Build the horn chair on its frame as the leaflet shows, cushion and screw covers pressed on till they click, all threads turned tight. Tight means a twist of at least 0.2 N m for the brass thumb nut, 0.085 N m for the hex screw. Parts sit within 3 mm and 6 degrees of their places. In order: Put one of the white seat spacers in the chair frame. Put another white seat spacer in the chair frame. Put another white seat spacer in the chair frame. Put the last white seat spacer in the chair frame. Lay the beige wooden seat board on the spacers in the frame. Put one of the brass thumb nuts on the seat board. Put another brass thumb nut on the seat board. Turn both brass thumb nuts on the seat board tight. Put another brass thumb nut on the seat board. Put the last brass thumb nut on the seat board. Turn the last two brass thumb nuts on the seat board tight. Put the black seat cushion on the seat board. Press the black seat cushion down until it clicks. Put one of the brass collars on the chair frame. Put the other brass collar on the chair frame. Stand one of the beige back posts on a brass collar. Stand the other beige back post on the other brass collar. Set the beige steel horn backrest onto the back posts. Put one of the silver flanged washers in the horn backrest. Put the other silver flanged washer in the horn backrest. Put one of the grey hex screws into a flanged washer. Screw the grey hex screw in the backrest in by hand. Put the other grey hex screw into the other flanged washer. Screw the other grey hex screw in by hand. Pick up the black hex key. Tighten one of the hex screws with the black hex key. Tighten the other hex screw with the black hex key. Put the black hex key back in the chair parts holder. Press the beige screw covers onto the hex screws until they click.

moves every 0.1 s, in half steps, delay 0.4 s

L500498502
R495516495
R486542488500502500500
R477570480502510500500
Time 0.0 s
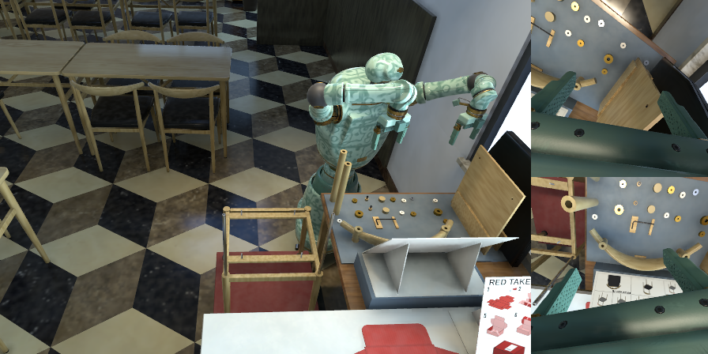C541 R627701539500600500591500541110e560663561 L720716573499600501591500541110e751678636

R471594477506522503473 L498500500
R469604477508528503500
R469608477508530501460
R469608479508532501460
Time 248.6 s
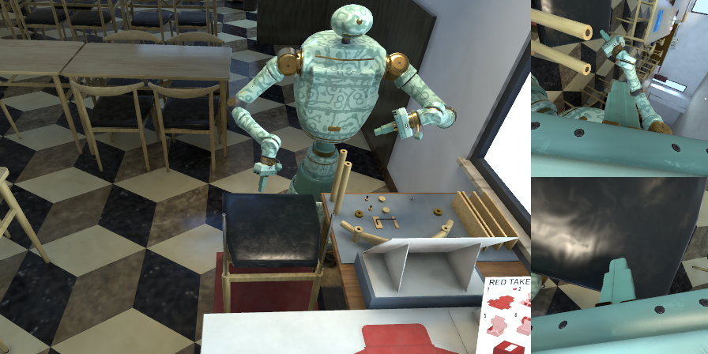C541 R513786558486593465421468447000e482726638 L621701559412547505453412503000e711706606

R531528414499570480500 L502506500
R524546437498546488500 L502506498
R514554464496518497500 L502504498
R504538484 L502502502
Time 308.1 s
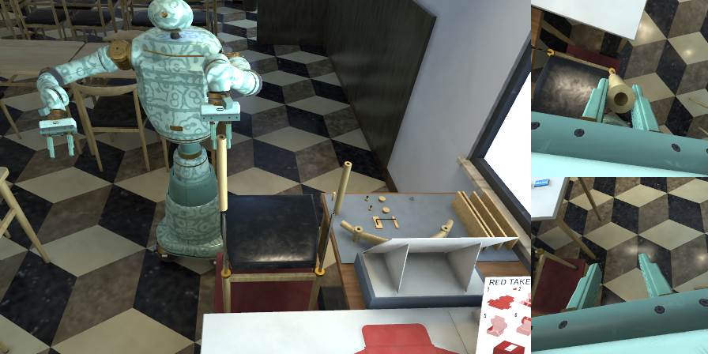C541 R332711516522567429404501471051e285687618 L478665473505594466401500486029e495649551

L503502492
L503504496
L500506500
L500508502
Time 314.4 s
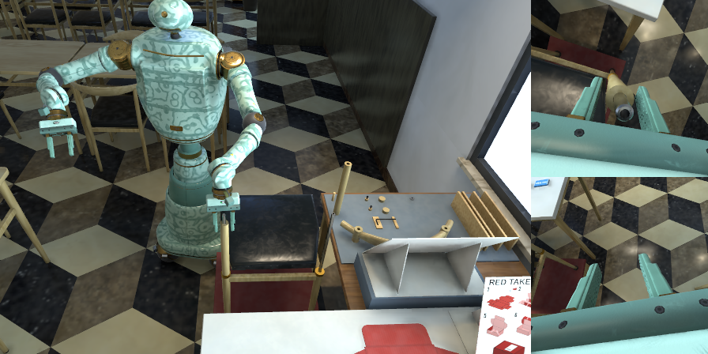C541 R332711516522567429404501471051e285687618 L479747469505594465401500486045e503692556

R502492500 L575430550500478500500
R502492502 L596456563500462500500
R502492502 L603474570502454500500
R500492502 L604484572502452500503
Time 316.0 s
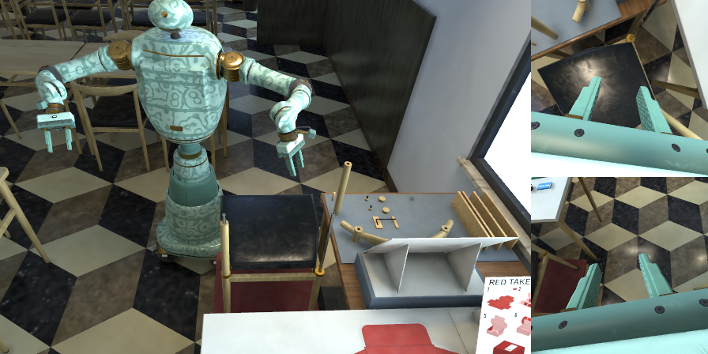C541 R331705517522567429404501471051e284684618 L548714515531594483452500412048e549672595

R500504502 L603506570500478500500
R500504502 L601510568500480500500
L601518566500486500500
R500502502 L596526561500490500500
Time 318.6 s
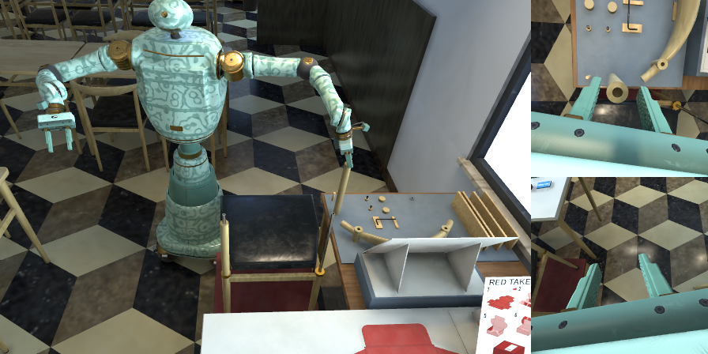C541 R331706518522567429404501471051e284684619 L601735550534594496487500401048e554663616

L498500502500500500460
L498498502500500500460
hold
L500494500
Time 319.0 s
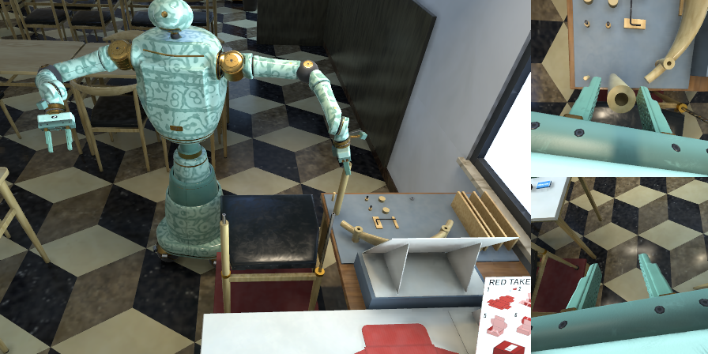C541 R331706518522567429404501471051e284684619 L601742550534594496487500401048e554665615

L500468500
L500440502e503492519
L500422502
L498418500500502500500
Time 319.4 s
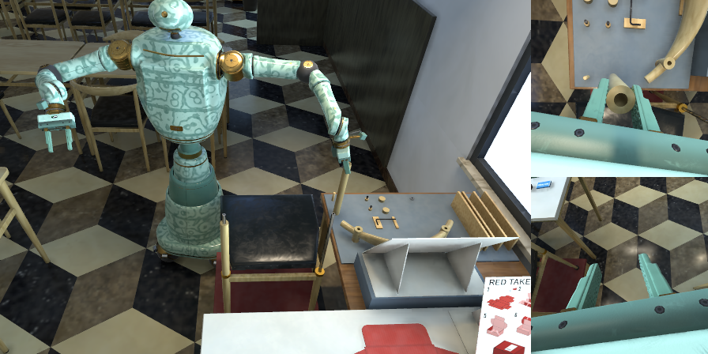C541 R331706518522567429404501471051e284684619 L601742550534594496487500401029e554665615

L492420497500510500500
L481428489500522500500
L467444479500548500500
L452462471498570500500
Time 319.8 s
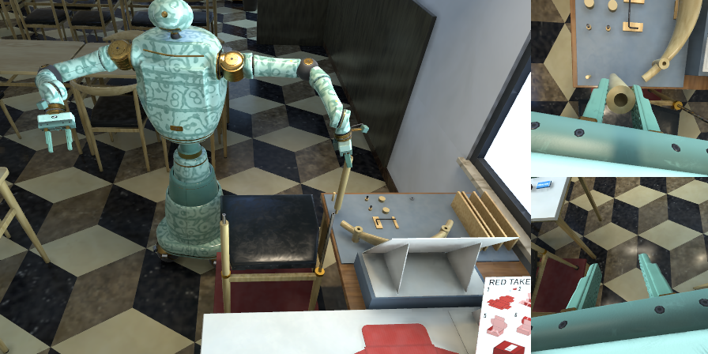C541 R331706518522567429404501471051e284684619 L601729550534594496487500401029e555662619

L437474464498580500500
L423480458500582500500
L410484452500582500500
L397490446500578502500
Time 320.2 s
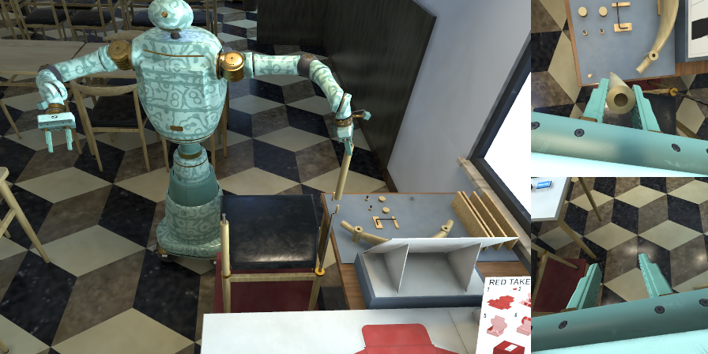C541 R331706518522567429404501471051e284684619 L595716547532594487461501408029e555659624

L389494443500568502500
L387496443498556500500
L383500442498546500500
L385504444500536502500
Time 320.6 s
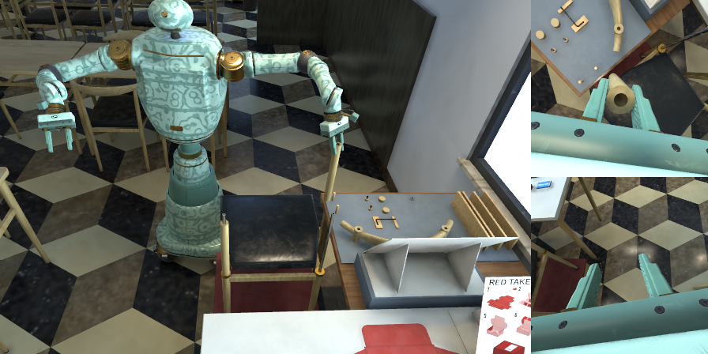C541 R331706518522567429404501471051e284684619 L578712538519594472415501447029e555659624

L387506445500528502500
L389506445500522500500
L389508445500516500500
L393508448500512502500e477526424
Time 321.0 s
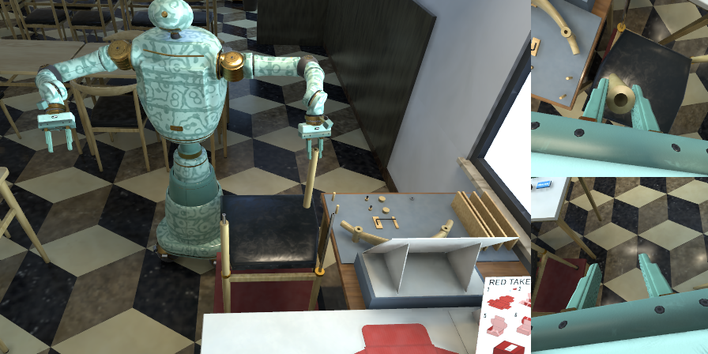C541 R331706518522567429404501471051e284684619 L553712525506594466401501484029e554664614

L411506458498508502500
L436504470
L468504485500502500500
L490500497
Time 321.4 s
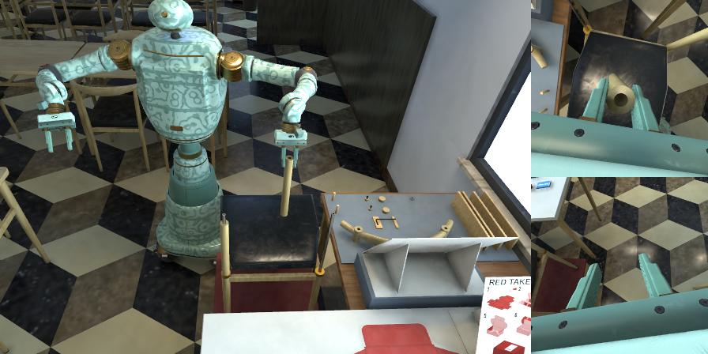C541 R331706518522567429404501471051e284684619 L528714513501594466400501500029e550670598

hold
hold
hold
hold
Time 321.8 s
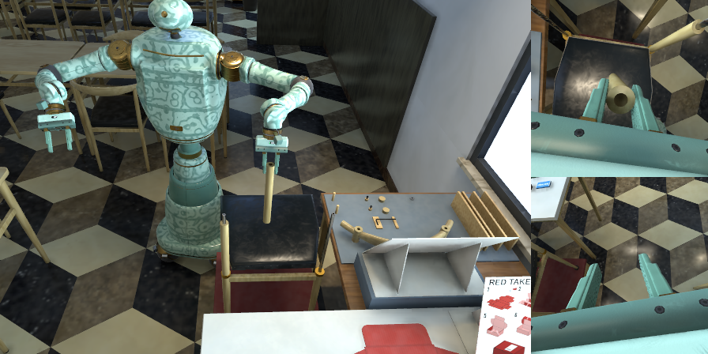C541 R331706518522567429404501471051e284684619 L517715508499594466400500503029e547672592

L502496502
hold
hold
hold
B500501500
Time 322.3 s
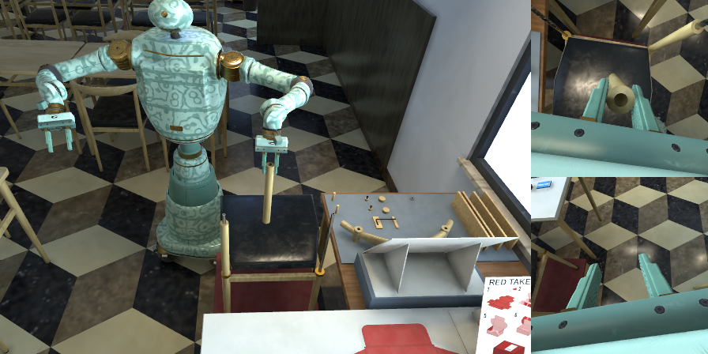C541 R331706518522567429404501471051e284684620 L517715508499594466400500503029e547672592

B499505499
B497511498
B495516498
B493521497
B492527496
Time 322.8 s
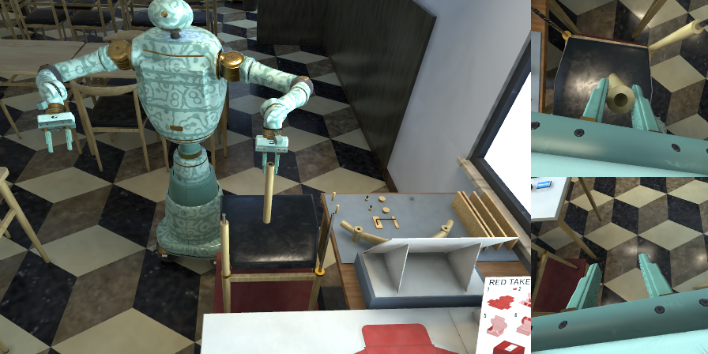C541 R331706518522567429404501471051e285684620 L517715508499594466400500503029e548672592

B491532495
B490535494
B489539494
B487542493
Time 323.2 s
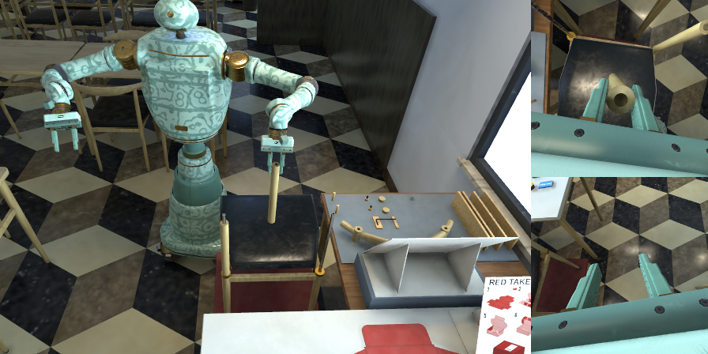C541 R338706521522567429404501472051e294684622 L524715508499594466400500504029e557672592

B487544493
B487546493
B486548493
B486547493
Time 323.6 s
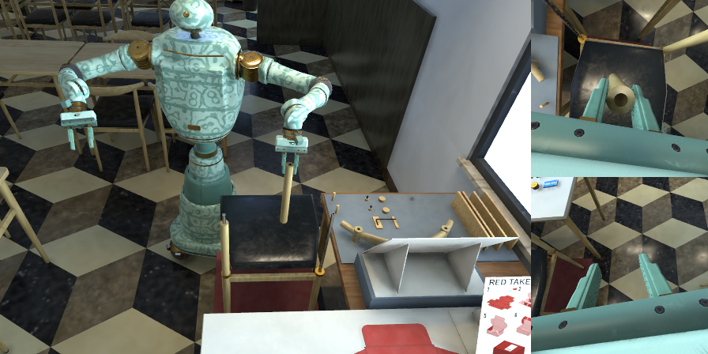C541 R352706524520567428404501474051e311684627 L538715509498594466400500505029e573672592

B486547493
R498500502 B487546492
B487544493
B487543494
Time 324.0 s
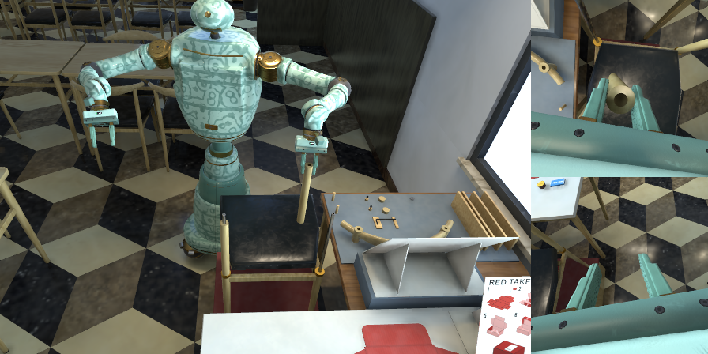C541 R371706529519567428403501476051e331684633 L556715509498594466400500507029e593672592

B489539494
L500498502 B490535494
B491531495
B492526496
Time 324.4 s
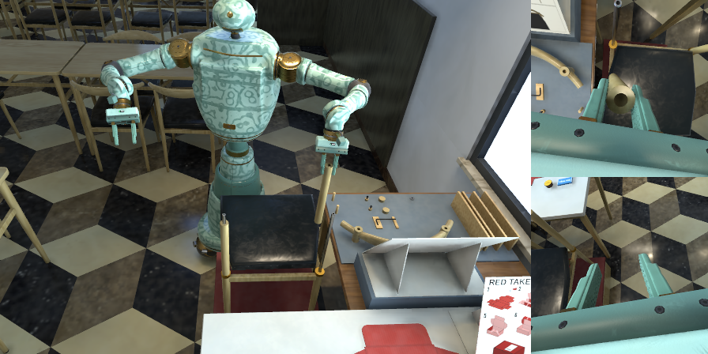C541 R389706533517567427403501478051e351684638 L574715510497594466400500510029e612672591

B494522497
B495516497
B497510498
B499505499
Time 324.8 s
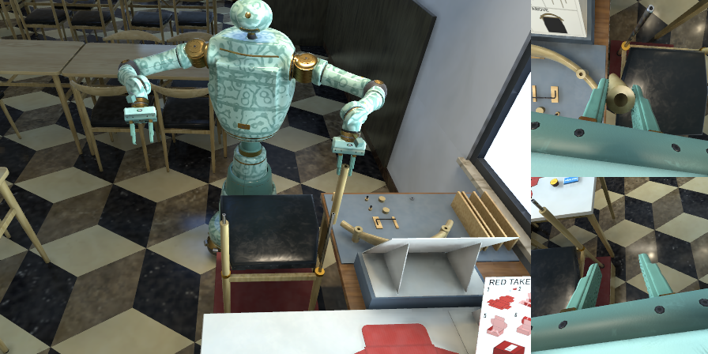C541 R402706536516567427402501479051e365684641 L587715509496594466401500511029e625672591

hold
hold
hold
hold
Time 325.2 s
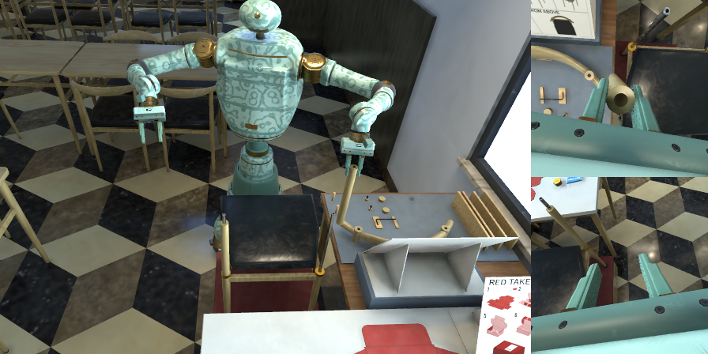C541 R408706537515567427402501480051e370684642 L592715509496594466401500512029e630672590

L493474491
L485446480
L476422468
L471408461
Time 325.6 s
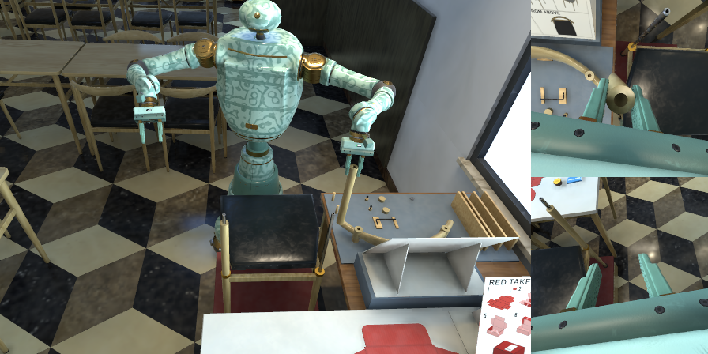C541 R407706537515567427402501480051e370684642 L592715509496594466401500512029e630672590

L470400457
L470400457
L470400457498502500500
L470402457
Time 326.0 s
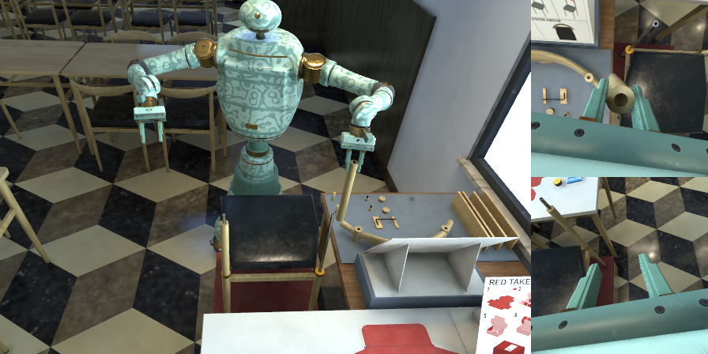C541 R407706537515567427402501480051e370684642 L588703504496594467401500512029e624670581

L468404457
L466404455
L468416455
L473436462496502499500
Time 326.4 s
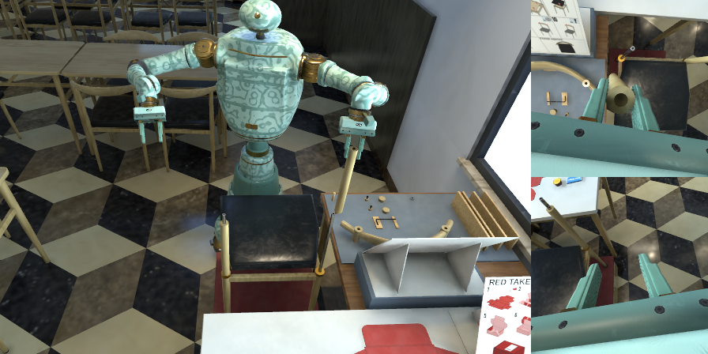C541 R407706537515567427402501480051e370684642 L582681494496594467401500513029e611661568

L482472475
L494502489
L501516496
L502516500
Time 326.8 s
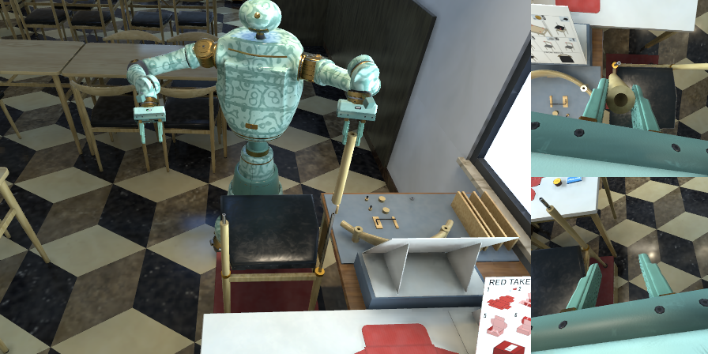C541 R407706537515567427402501480051e370684642 L575663484496594467401500513029e594649560

L500510502
hold
hold
hold
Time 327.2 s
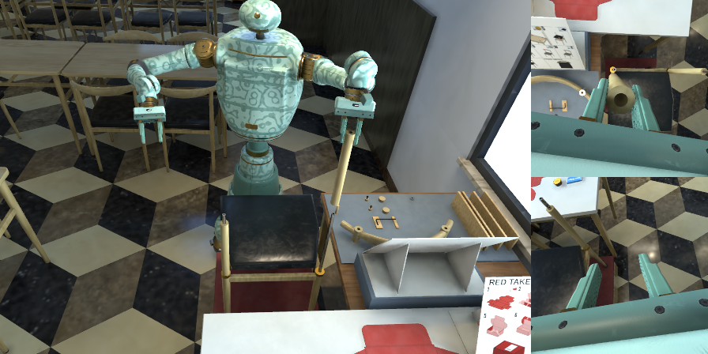C541 R408706537515567427402501480051e370684642 L573663482496594466401500514029e593650560

L500498500
L501498496
L499500492
L498500490
L497502491
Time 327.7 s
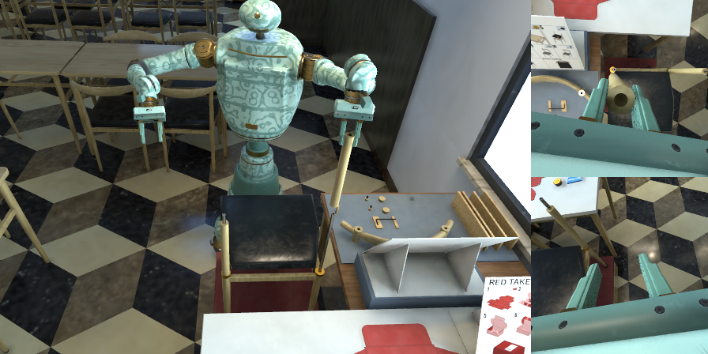C541 R407706537515567427402501480051e370684642 L573664482496594466401500514029e593650559

L499500492
L500500490
L500500490
L499500492
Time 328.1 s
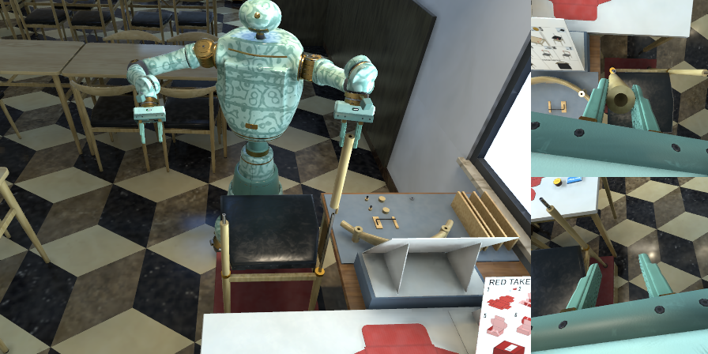C541 R407706537515567427402501480051e370684642 L573664480495594466401500514029e591650559

L499500492
L500500490
L499502492
L499504496
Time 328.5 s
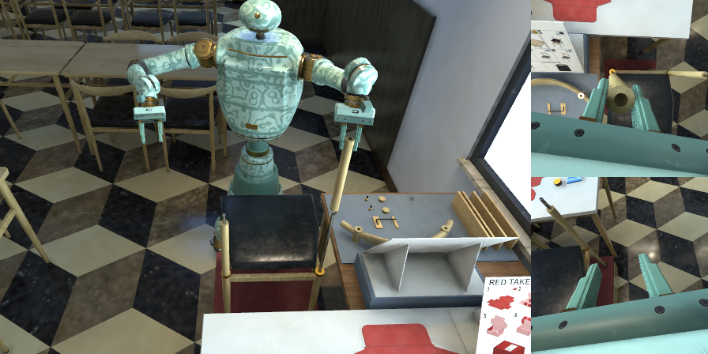C541 R407706537515567427402501480051e370684642 L573665477495594466401500514029e588649558

L500508498
L500508500
L500508502
L499510504
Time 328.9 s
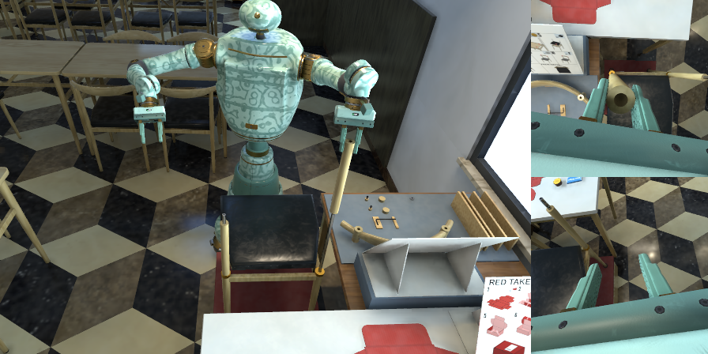C541 R407706537515567427402501480051e370684642 L573666475496594466401500514029e586649557

L500510502
L502510502
L500508502
L500508502
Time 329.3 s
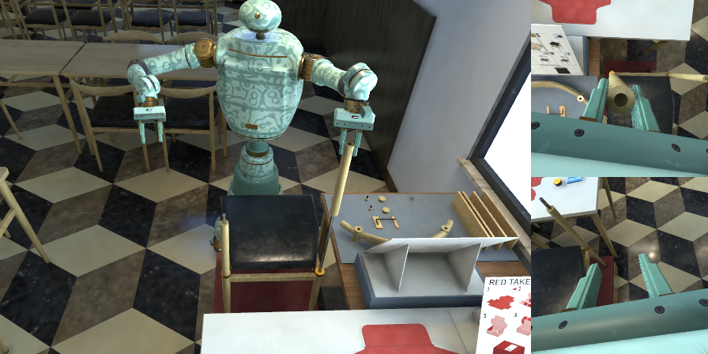C541 R407706537515567427402501480051e370684642 L573668475496594466401500514029e587651557

L500506502
hold
hold
hold
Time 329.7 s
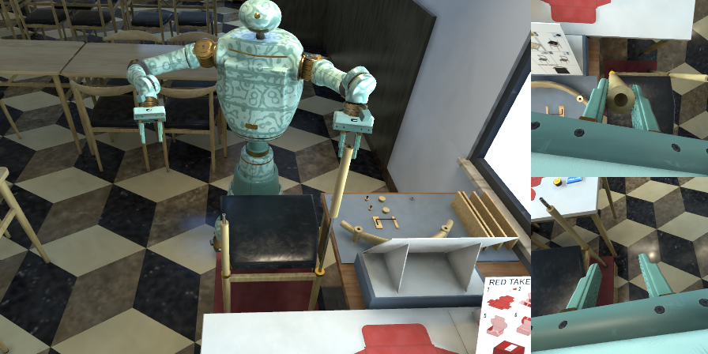C541 R407706537515567427402501480051e370684642 L573670475496594466401500514029e588652557

L500508500
L500530500502500500500
L502548498
L502558498
